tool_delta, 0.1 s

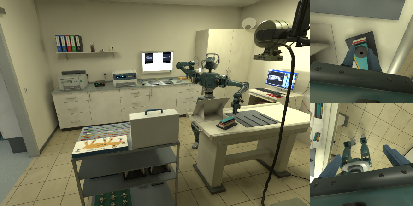R 497 447 2244, 0 100 0, -77 0 64, 110. L 900 746 1703, 1 100 0, 8 0 -100, 31. Base. Camera 876, 0 34 94, 100 1 0

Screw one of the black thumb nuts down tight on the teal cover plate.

R500500500 L495500502500500500490 B500500500
